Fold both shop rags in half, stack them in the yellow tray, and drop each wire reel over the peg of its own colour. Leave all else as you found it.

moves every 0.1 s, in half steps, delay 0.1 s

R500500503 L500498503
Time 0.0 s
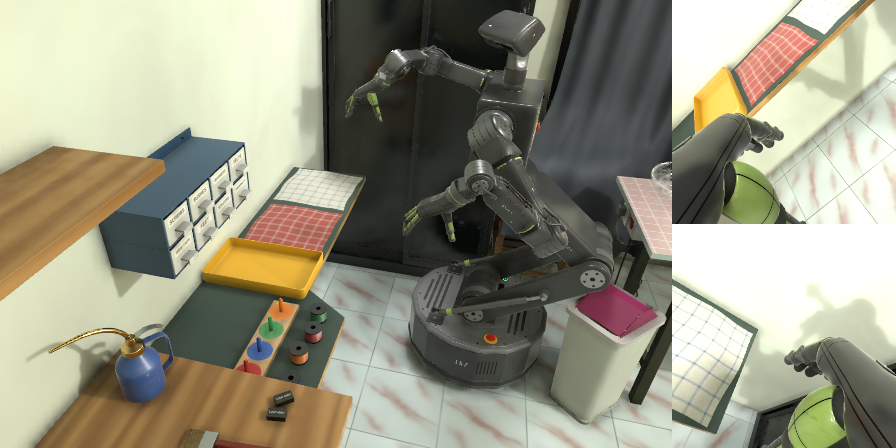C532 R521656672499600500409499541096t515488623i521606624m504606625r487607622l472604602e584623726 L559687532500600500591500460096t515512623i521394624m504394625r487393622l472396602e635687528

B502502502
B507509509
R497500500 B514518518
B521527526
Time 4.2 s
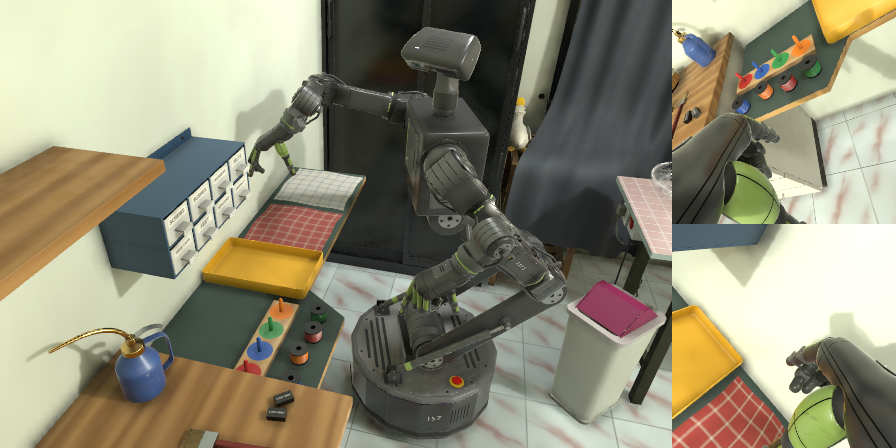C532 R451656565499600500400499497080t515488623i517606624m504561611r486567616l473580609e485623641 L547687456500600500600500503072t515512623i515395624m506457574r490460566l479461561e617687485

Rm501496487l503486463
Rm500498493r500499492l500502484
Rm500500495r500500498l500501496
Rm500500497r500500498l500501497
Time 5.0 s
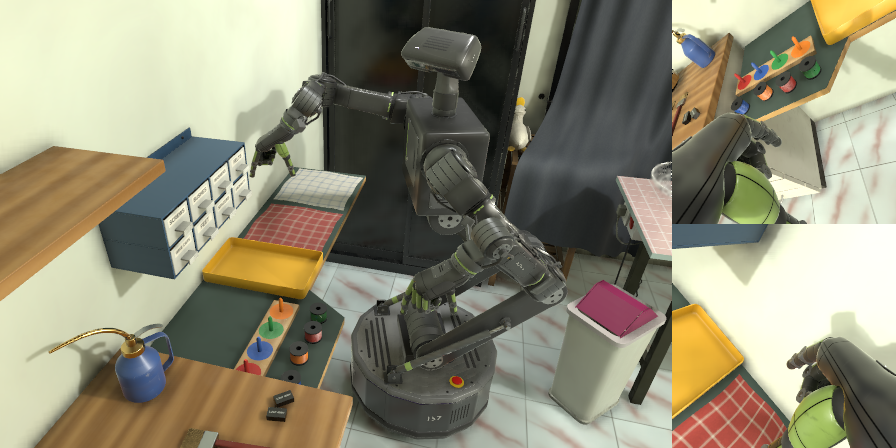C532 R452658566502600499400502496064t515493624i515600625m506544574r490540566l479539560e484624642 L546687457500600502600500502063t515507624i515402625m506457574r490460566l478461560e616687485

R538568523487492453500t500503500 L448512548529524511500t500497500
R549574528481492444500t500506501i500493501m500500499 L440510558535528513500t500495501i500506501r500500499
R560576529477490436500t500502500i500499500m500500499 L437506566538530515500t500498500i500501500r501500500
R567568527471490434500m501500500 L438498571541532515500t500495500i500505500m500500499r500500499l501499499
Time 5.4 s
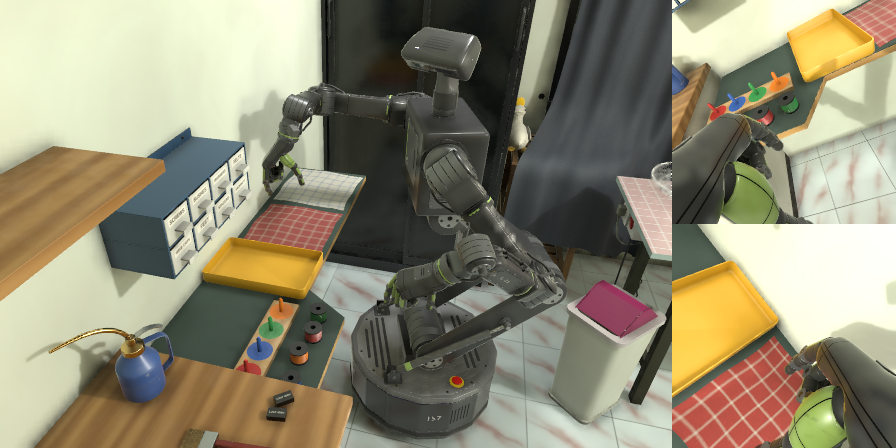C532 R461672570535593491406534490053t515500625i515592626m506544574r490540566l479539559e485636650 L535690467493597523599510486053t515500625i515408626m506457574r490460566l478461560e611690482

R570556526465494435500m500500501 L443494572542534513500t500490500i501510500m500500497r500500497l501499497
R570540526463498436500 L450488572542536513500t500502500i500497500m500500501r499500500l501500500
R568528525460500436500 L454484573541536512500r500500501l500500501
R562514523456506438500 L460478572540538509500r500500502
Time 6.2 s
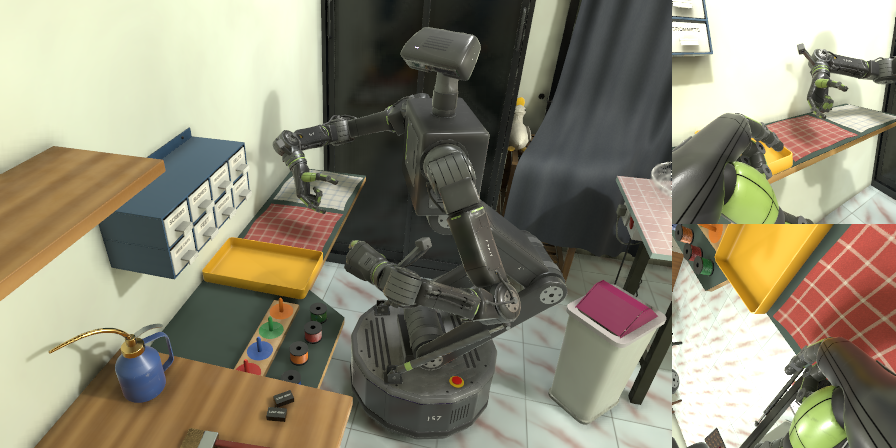C532 R490683578588511454464579450053t515500625i515593625m506544575r490540566l479539559e503671672 L514683500509565576576545453053t515500625i515407626m506457575r490460566l479461560e588698474

R503476520460536443500 L490464557527550510500e419514496
R487476518464540441500 L498464550523552512500
R475478514469544440500 L504466542518554516500
R466482505479544440500 L508470530512556521500
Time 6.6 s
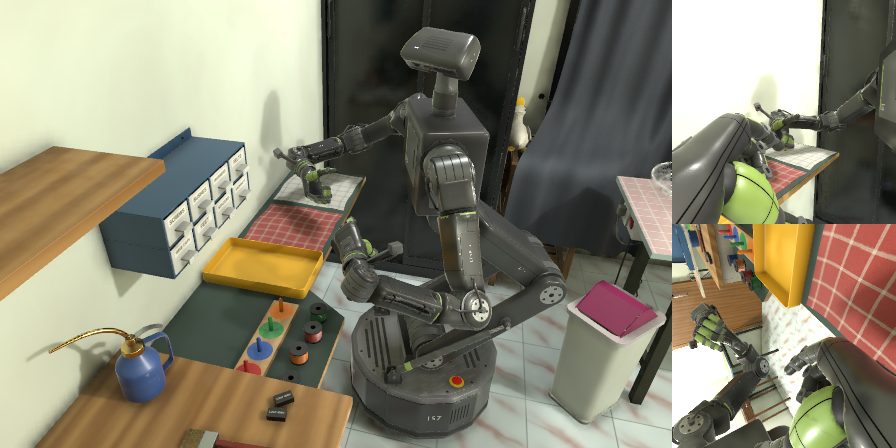C532 R491676581567460438482572433053t515500625i515593625m506544575r490540566l479539559e519683681 L513675512535549580551561439053t515500625i515407626m506457575r490460566l479461560e570701472

R462490495486542438500 L512474521506556526500
R459496482491538437500 L513478512502554531500e424472482
R461500472495534435500 L514482505499552536500e435452463
R468502459500528436500 L511488498497546535500e445446460
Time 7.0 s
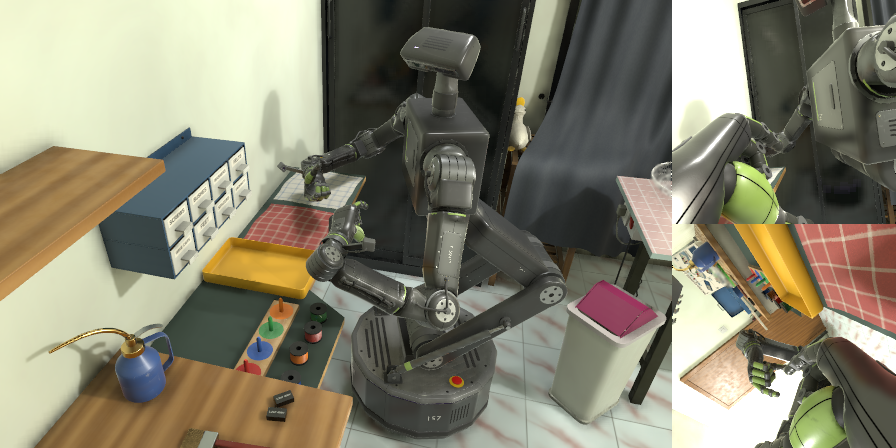C532 R480672580520431430492570429053t515500625i515593625m506544575r490540566l479539559e529688684 L516669517556554563509571430053t515500625i515407626m506457575r490460566l479461560e552698471

R474504451504522436500 L507492493495540534500e452448468
R480504443506518438500 L504494491494536532500e457450471
R487502439506514438500 L501496488493532530500e465436463
R494500436507512439500 L498496489493530527500e474422454
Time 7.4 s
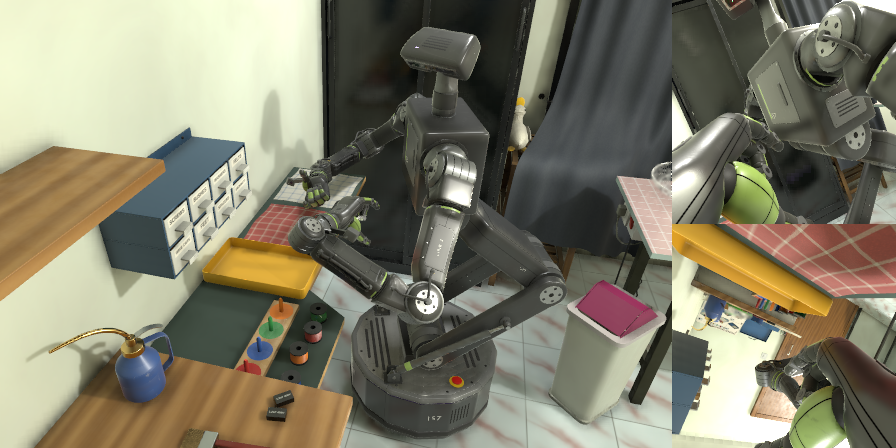C532 R472674570474434429513570430053t515500625i515593625m506544575r490540566l479539559e526686683 L518668515556571542468565431053t515500625i515407626m506457575r490460566l479461560e541687463

R499498437509512440500 L497494490493526527500e476416458
R500500443510514438500 L495494494493524527500e477418466
R498504449511518437500 L492494494491524526500e476420475
R493512463513522438500e427424457 L491494496491522526500e477426484
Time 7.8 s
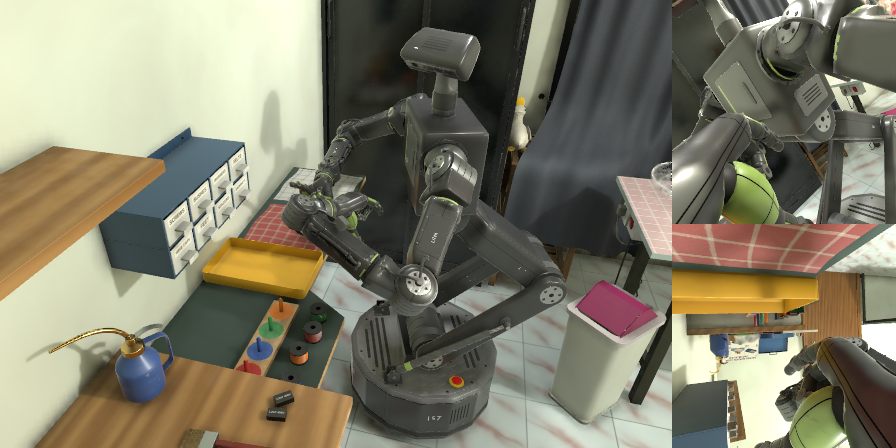C532 R470675556441458431537561430053t515500625i515593625m506544575r490540566l479539559e509673678 L516668512547584526442552437053t515500625i515407626m506457575r490460566l479461560e535669454

R486518478515526439500e443436456 L487492498491522526500e475432490
R479522495514532441500 L482490504486522529500e466434500
R470524508514536441500 L477486515483522534500e460442508
R461528523511540441500 L468486544477514538500e442450525
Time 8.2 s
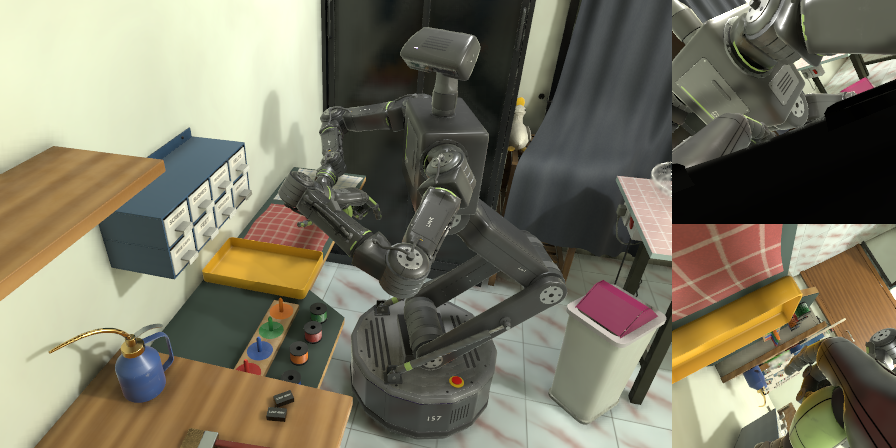C532 R465680551417497445548548426053t515500625i515593625m506544575r490540566l479539559e496659669 L512667511533594512423533446053t515500625i515407626m506457575r490460566l479461560e529654452

R457530535508544444500 L461490573473504540500e428462541
R455528544506546445500 L465500593478488534500
R455524551503548445500 L469512604487476525500
R460520552500548446500 L474526604494468518500
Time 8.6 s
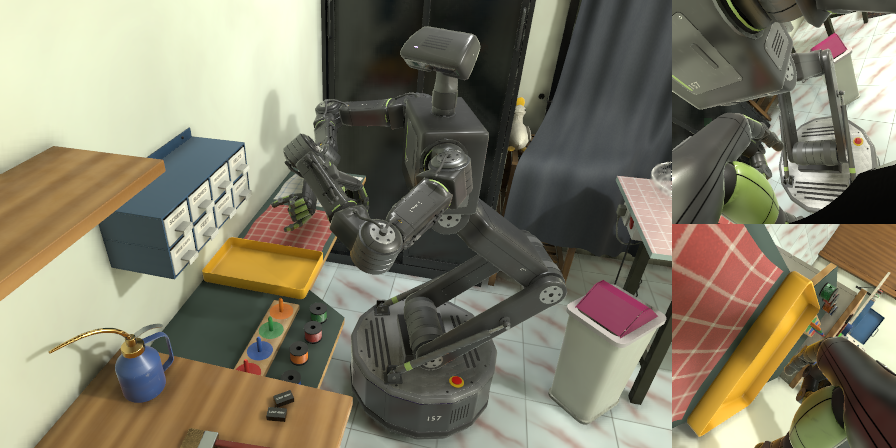C532 R456689560411538474539534414053t515500625i515593625m506544575r490540566l479539559e492652665 L503666524507600493416502445053t515500625i515407626m506457575r490460566l479461560e515646460

R464518553497548446500 L475532603501464516500
R468512554493548445500 L474540600505462514500e469514536
R474506553490548446500 L474544597509462511500e473526537
R478496548486548445500 L472548593512462511500e480540535
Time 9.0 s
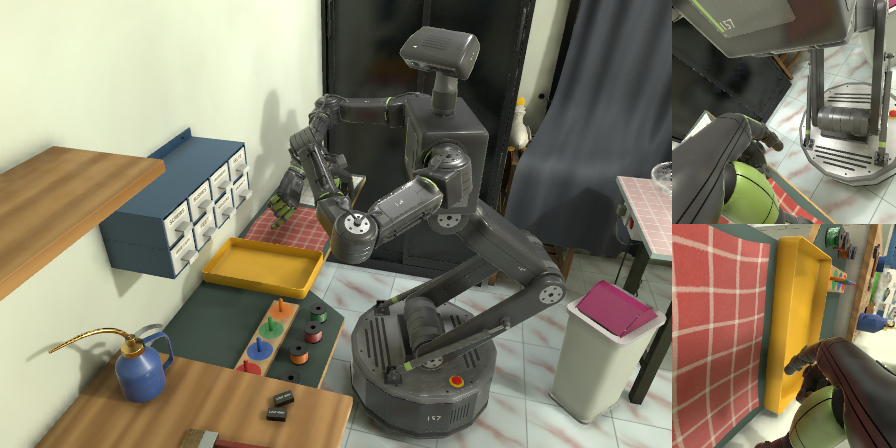C532 R448694572430571503516520403053t515500625i515593625m506544575r490540566l479539559e492648666 L496673546497599490433491426053t515500625i515407626m506457575r490460566l479461560e505647471

R481490543482548447500 L469552586515462511500
R483484537479544450500 L470550575517464510500
R488482531480538456500 L473546564519466509500
R490480520483530465500 L478538548517474507500
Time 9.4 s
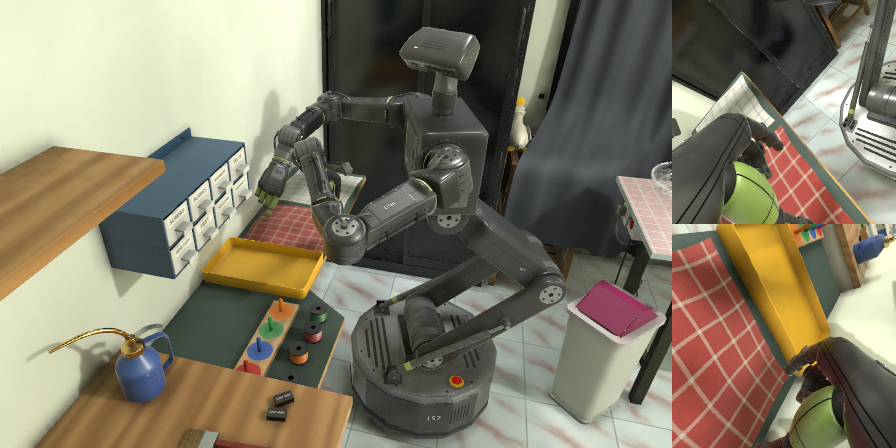C532 R445694582466594510486506401053t515500625i515593625m506544575r490540566l479539559e493647669 L489685565491600497456493410053t515500625i515407626m506457575r490460566l479461560e501655478

R493482512486520475500 L484528533512482507500
R498488506492510487500 L493514517508490503500
L499504504
L501498498502498501500
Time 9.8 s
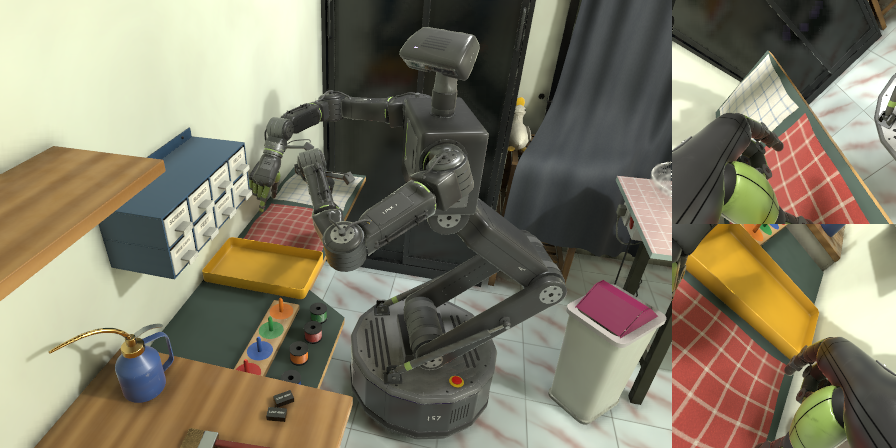C532 R444691585487599504471500404053t515500625i515593625m506544575r490540566l479539559e494647671 L485691573487599503469499405053t515500625i515407626m506457575r490460566l479461560e502660480

hold
hold
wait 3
R503496500 L503498500
R503496500500502500500
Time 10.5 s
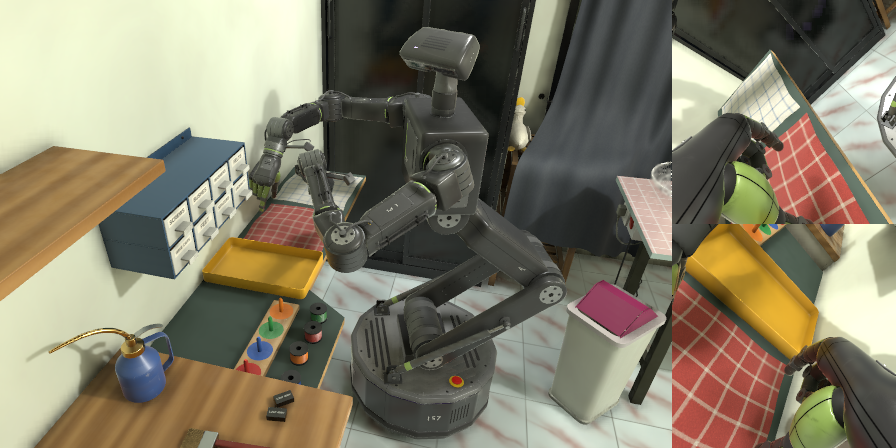C532 R444691585487599504471500404053t515500625i515593625m506544575r490540566l479539559e494647671 L485691573487599504470500405053t515500625i515407626m506457575r490460566l479461560e502661479

hold
R502498501500500500500
hold
R500510503 L502510504
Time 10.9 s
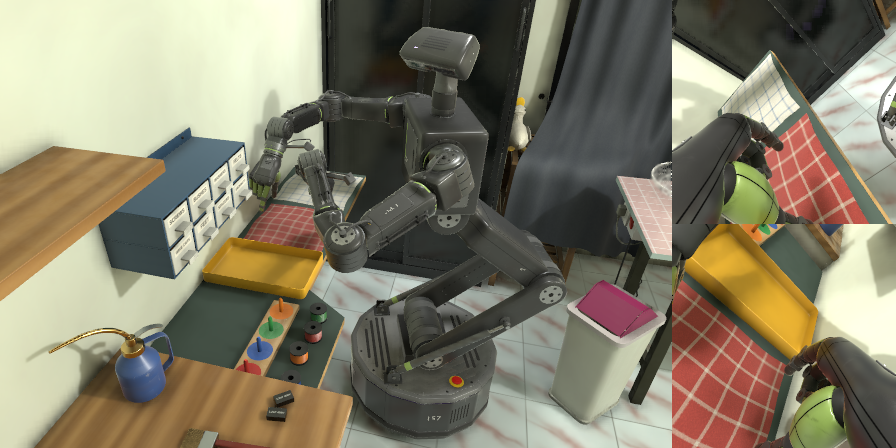C532 R444691585487599504470500405053t515500625i515593625m506544575r490540566l479539559e494647671 L485691573487599504470500405053t515500625i515407626m506457575r490460566l479461560e502661479

R497534510 L500532510
R494560518503500500500 L496554512497500500500
R491576519 L493570512
R491576513 L493572510
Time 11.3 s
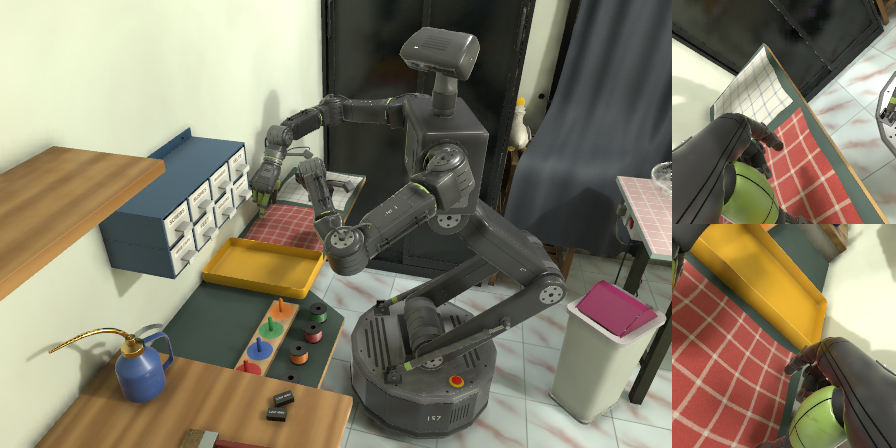C532 R443700588487599505470501405053t515500625i515593625m506544575r490540566l479539559e495650672 L484700574487599502470498405053t515500625i515407626m506457575r490460566l479461560e502664481

R493562507 L495558504
R496542502 L496540502
R500524500 L497524500
Rt499502500 L498518499t500501500
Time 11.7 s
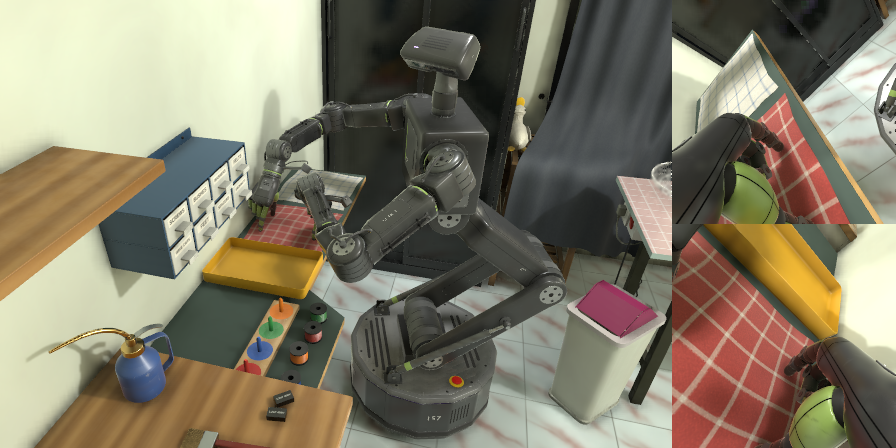C532 R441710589486599505470500405054t515498624i515592625m506544575r490540566l479539559e496657671 L483710576486599503470499405053t515500625i515408626m506457575r490460566l479461560e504670482

R499520504i500502500 L497516498t500495500i501505500m500500498r500500499l500500499
R499516504t500503500i500503500 L497512498t500490501i501510501m500500497r500500497l500500497
Lt500487501i501512501m500500497l501500497
Rt500503501 Lt500491501i500510501m500500497r500500497
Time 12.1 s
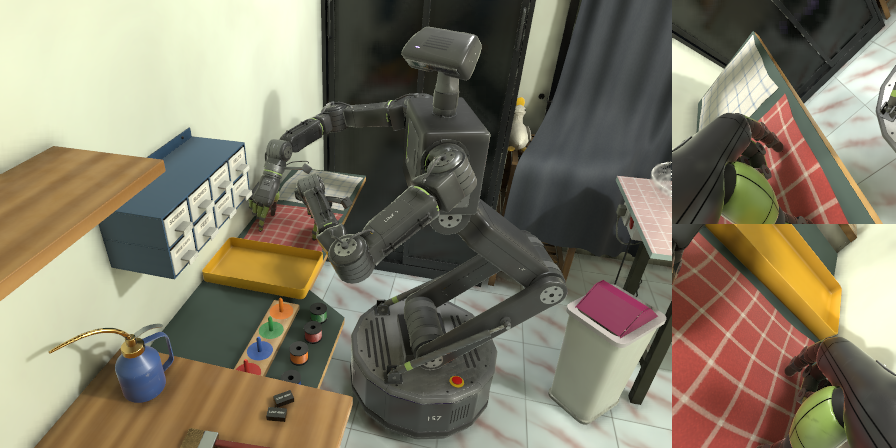C532 R441710589486599505470500405054t515499624i515592625m506544575r490540566l479539559e496657671 L483711576486599504470500405051t515498625i515408626m506457572r490460564l478461558e505671482

Rt500503501 Lt501494500i501507500m500500497r500500497l501499498
Rt500504501i500503500 Lt501496500i501506500m500500497l501500498
Ri501503500 Lt501497500i501505501m500500497r500500497l500500498
Li500505501m500500497r500499498l500499498
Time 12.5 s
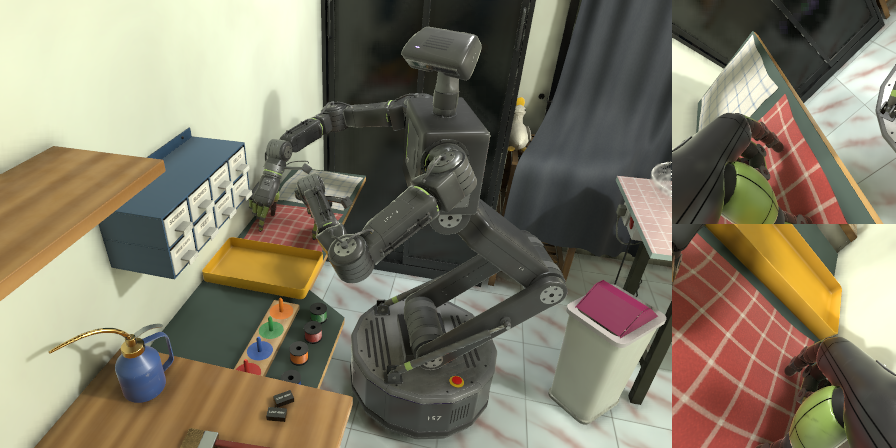C532 R441710589486599505470501405053t515499624i515592626m506544575r490540566l479539559e496657671 L483711576486599504470500405049t515497625i515409625m506457569r490460561l479460555e504671482

R500516503i501503500 L498512496t500499500i500504501m500499499l500499500
R500514503498500499500t500504501 Li500503500m500500501r500499501l500500501
Lt501500500m500500503r500500502l500501502
Ri500503500 Li501502500m500500503r500500503l500501502
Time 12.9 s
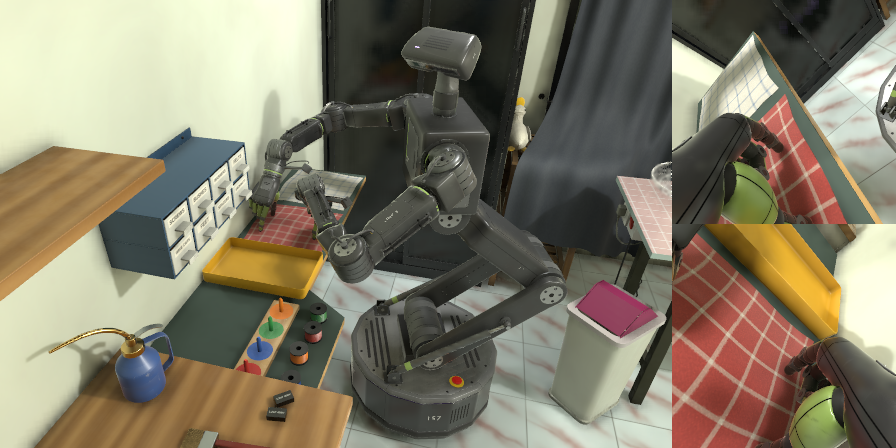C532 R441710589486599504470500405054t515500624i515594626m506544575r490540566l479539559e496657671 L483711576486599504470500405049t514497625i515409625m506456568r490459560l478460555e505671482

Rt501507500i500495500m500500499r500500499 Lt501501500m500500503l501500502
Rt500513501i500488501m500500497r500500497l500500498 Lr500500502
Rt501521500i501481500 Lm500500502l500500501
Rt501520501i501483501m500500497r500500497l501500497 L498510496r500501501l500501501
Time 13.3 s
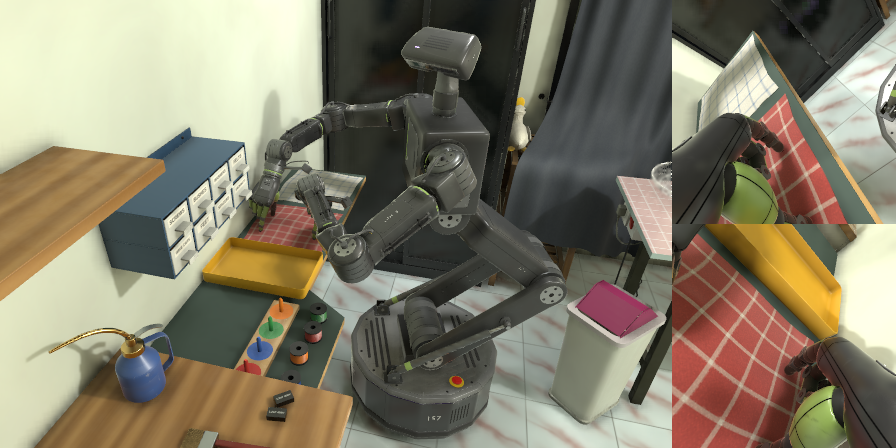C532 R441710589486599505470500405053t515500624i515592626m506544573r490540564l479539558e496657671 L483711576486599504470500405049t515497625i515408625m506457571r490459563l479460557e504671482

R500514503t501515500i501489500m500500497r500500497
Rt500510500i500495500m500500497r500500497l501501498 Lr500500501
Rt500511500i500495500m500500497r500500497l500500498 Lt500499500i500504501l500500501
Rt501519499i501487499m500500497r500500497l500500498 L498512496498500499500t500493500i500510501l500499500
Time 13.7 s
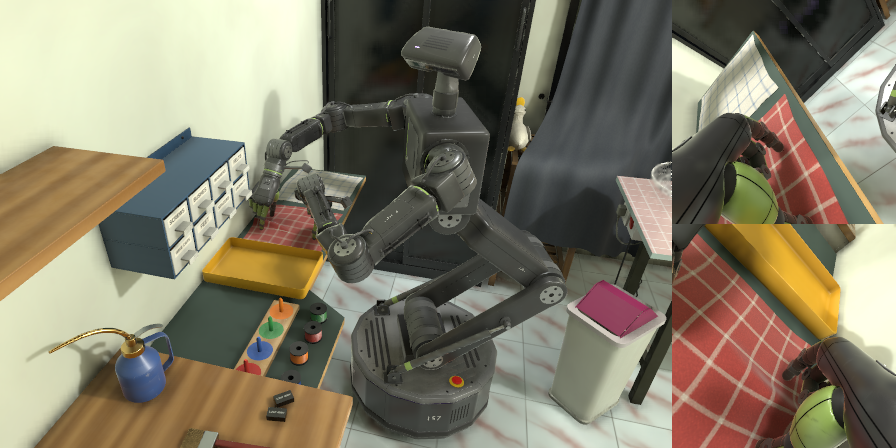C532 R441710589486599504470500405045t515504625i515585626m506544569r490540561l479540555e496657671 L483711576486599504470500405049t515497625i515408625m506456572r490460564l479461558e504671482

Rt501522499i501484499m500500497l500500498 Lt501485500i501518500m500500497r500500497l501499498
R500512500t502523498i502483498m500500497r500501498l500501498 Lt501479499i501522499
Rt502525497i501483497m500500497r500501498 Li502522499m500500497l501500498
R501514498t503525496i502484497m500501498l500501499 L498512496t502480498i502521498m500500497r500500497l500500498
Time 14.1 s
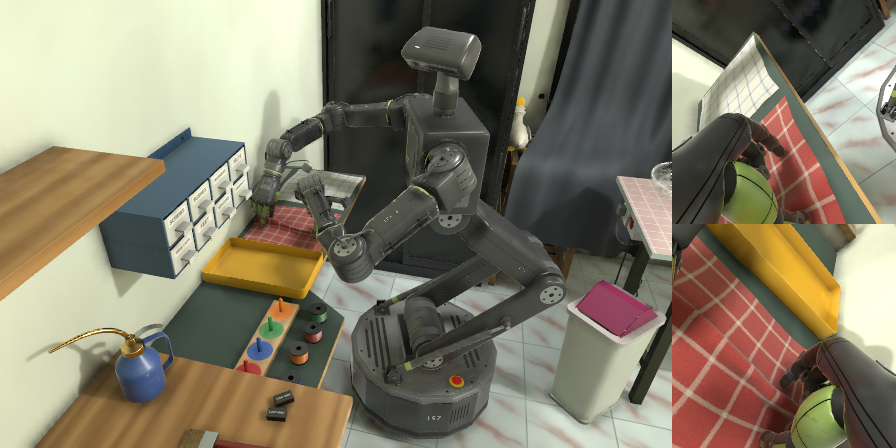C532 R441710590486599505470500405029t514513624i516571625m506544565r490541558l479540553e496657671 L483710576486599504470500405037t514489625i514417625m506456569r490459562l479460556e505671482

Rt503526495i501489497m500501498r500501499l500501499 Lt502481497i502522497m500500497l500500498
Rt503526495i501492498l500501499 Lt502484497i503523496m500500497r500500497l500500498
R500510493t503522495i500494498r499501499 Lt501488497i503522495m500500497r500499497l500499498
Rt502517496i500495499r499501499 Lt501491497i503520495m500500497l500499498
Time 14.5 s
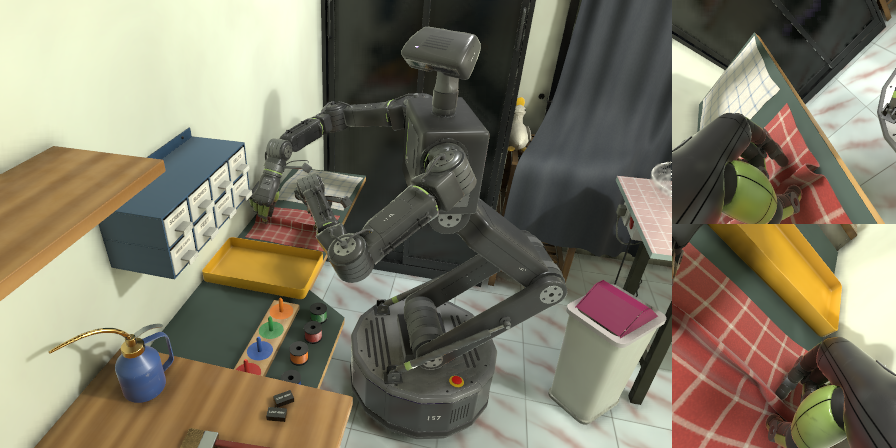C532 R441710590487599505470501405006t514530622i517556621m506545563r490542557l478541551e496657671 L483711577486599505470501405008t516467622i515432624m506456566r491460559l479460554e504671482

R502508494t502513497i500495499 Lt500493498i502515496m500499498l500499498
R502508497i501495499r500501499 L500510493t500494499i501510498r499499499
R502510497t502512497i501494498 Lt500494499i501508499m500499499l500499499
Rt502512497i501493498 L499510494t500493499i501509498r499499499
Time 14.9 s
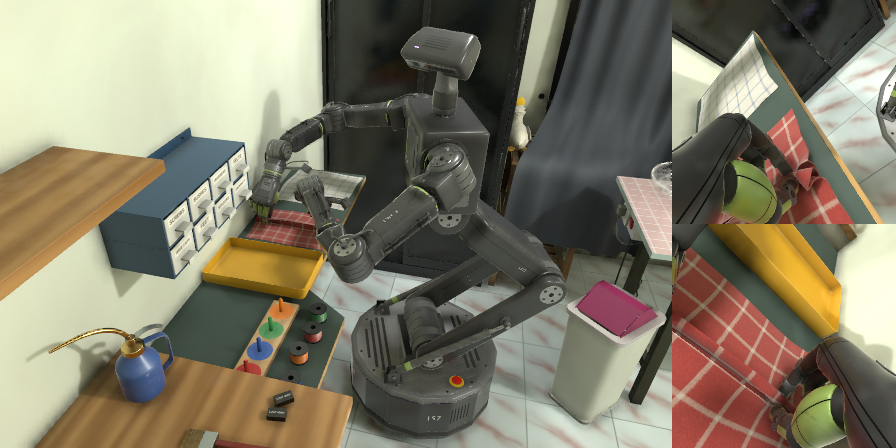C532 R441711590486599504470500405000t515537621i517554621m506545562r490543556l478542551e496657671 L483711576486599504470500405000t516461620i517444622m506456563r490458557l478459551e505671482

Rt502512497 L499512494t501492498i502510497r500499499
R501512496t502513496i501493498 Lt501490497i502511497
Rt502514496i501492498
Ri501492497 Lt501490497
Rt502515496i501491497 Lt501489497i502512496
Rt502516495 Lt501488496
R500514497 Li502513495
Ri502490496
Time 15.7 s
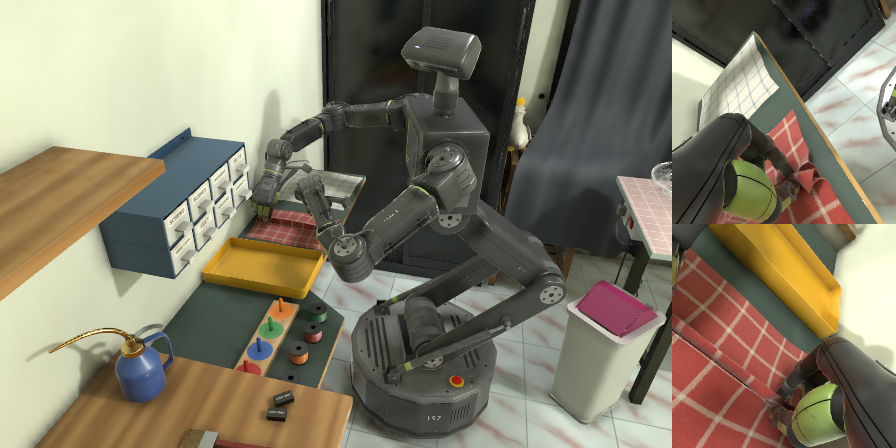C532 R441710590486599504470500405000t514538623i517552623m506545562r490543556l478542551e496657671 L483711576486599504470500405000t516461622i517446623m506455562r490457556l478458551e504671482

R500512497t502515495i501491497 L499512494t501489497i501511496
Rt502514496i501492497 Lt501490497
R500510497i501493497 L499510494i501510497
R500508497t502514496 L497508493t501491497
R500506497 L497506493
R500504497t502513496
L498504496
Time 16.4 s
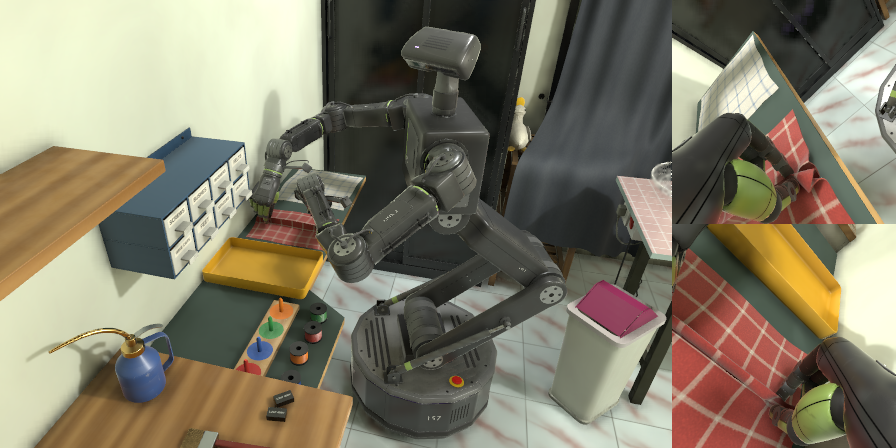C532 R441710590487599504470500405000t514538624i517553623m506545562r490543556l478542551e496657671 L483710576486599504470500405000t516461623i517446624m506455562r490457556l478458551e504671482

R500502497 L498502496
R500500497i501493498
R501498498 L501498496
R502492497i501492497 L498494496
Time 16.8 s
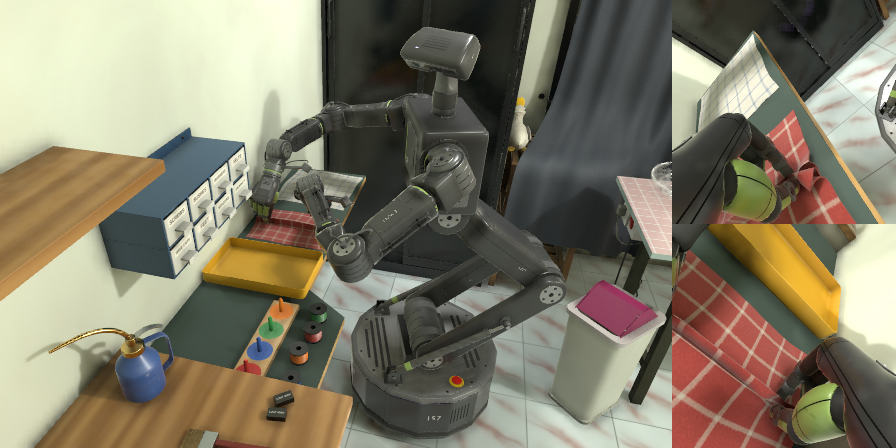C532 R441710590487599504470500405000t514538624i517553623m506545562r490543556l478542551e496657671 L483710576487599504470499405000t516461623i517446624m506455562r490457556l478458551e504670482

R504486498 L497488498
R507476497t502511497i501494498 L497476500t500493498i501507497
R510468497t501506498i500498499 L498468503t500497499i500503499
R507468497t501505499i500499500m500500501r500500501 L499468502t500498500i500502500m500500501r500500501
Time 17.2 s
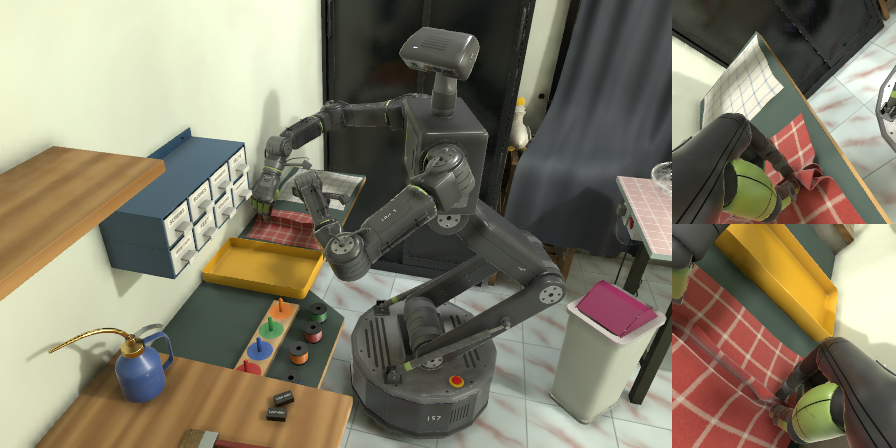C532 R442707589487599504470500405000t514539624i517553624m506545563r490543556l478542551e496656672 L482707576487599503470499405000t516461623i517446624m506455562r490457556l478458551e504669482

R503472500m500500502l501500501 L500474500m500500502l501501501
R502482501r500500501 L501484498
Ri500497499r500500501 Lt500497499i500503499m500500502r500500501
Rm500500501 Ll500500501
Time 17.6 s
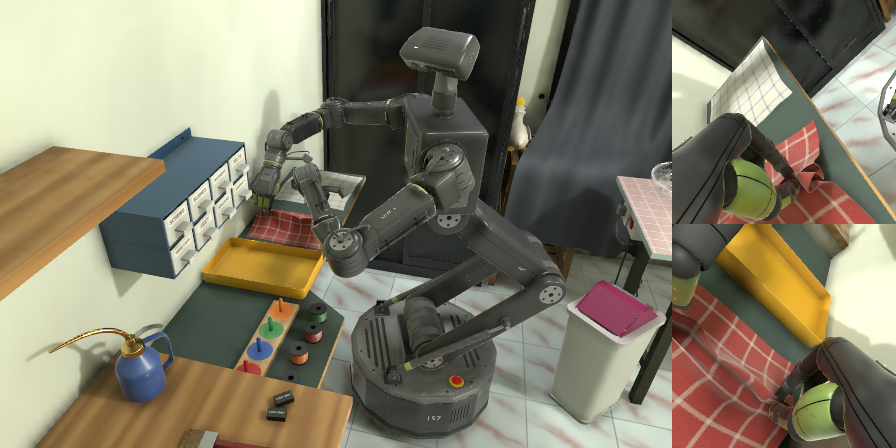C532 R442702589487599504470500405000t514540624i516555624m506545564r490543557l479542552e496653672 L482703576487599503470499405000t515462623i516446625m506455564r490457557l479459552e502667483

Rl500499501
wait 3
R503496500 L502496501
R501480498 L502480501
R500460500 L503460500
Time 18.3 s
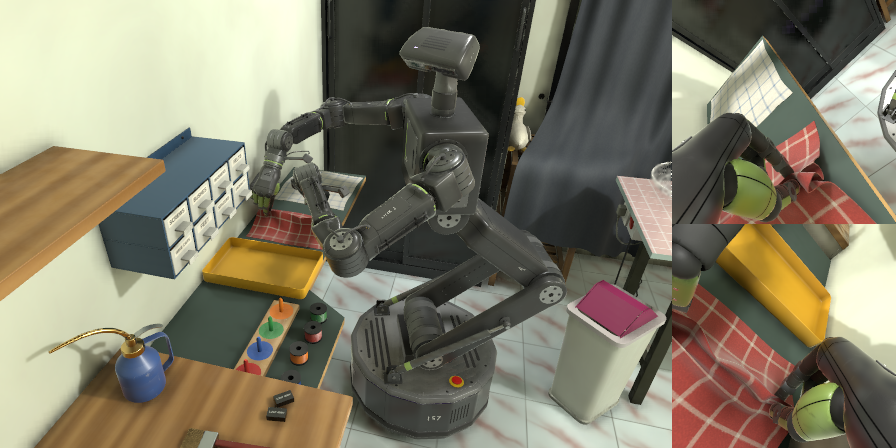C532 R443702589487599504470500405000t514540624i516555624m506545565r490543558l478541553e496653672 L482702576487599503470499405000t515462623i516446625m506455565r490457558l478459552e502667483

R503436500 L503438500
R501418498 L501422498500498500500
R500412493500498500500e489456492 L500414493
R499416484e486458485 L499418484500498500500
